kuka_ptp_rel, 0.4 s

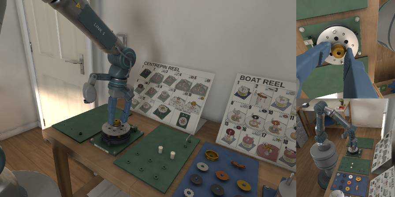R joints 62 11 119 3 57 -73, 228 -347 92, -2 14 -99, -16 98 14, 36. Torso joints 75. Base. Camera -368 -244 431, 86 -35 -37, -35 -93 7

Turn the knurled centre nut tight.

PTP_REL {A1 -2.20, A2 -0.29, A3 0.36, A4 -7.77, A5 -0.90, A6 -44.16}
